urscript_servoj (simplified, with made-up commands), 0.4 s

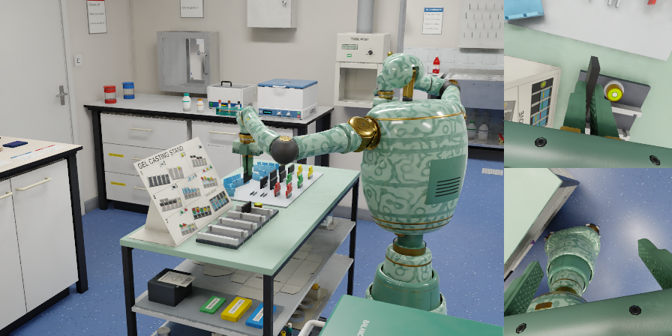R joints 119 51 -90 115 -112 123 -156, 409 -216 237, 0 0 -100, 0 -100 0, 110. L joints 133 97 -115 107 134 -126 1, 347 531 140, 1 0 -100, -81 -59 -1, 7. Torso joints 329. Base. Camera -1421 1541 741, 83 -48 -28, -50 -86 0
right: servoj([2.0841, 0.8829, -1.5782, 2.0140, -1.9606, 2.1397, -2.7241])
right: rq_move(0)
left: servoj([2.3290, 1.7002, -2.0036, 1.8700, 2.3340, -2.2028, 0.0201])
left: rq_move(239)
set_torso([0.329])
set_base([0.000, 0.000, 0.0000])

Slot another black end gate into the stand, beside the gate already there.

right: servoj([2.0848, 0.8828, -1.5783, 2.0152, -1.9613, 2.1404, -2.7234])
left: servoj([2.2709, 1.9363, -1.8149, 1.8412, 2.3983, -2.4471, -0.0887])
left: rq_move(255)
